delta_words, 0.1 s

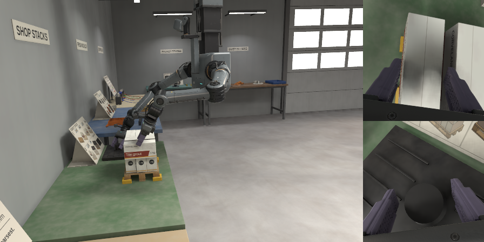R -514 631 2007, -40 75 -52, -79 0 61, 80. L -254 446 1508, -50 86 12, -4 -17 99, 65. Base. Camera 688, -1 22 98, 100 4 0

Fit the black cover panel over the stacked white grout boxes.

R left 1 down 8 close 40 L right 7 up 2 tipaway 8 cw 4 tipright 2 B500500500
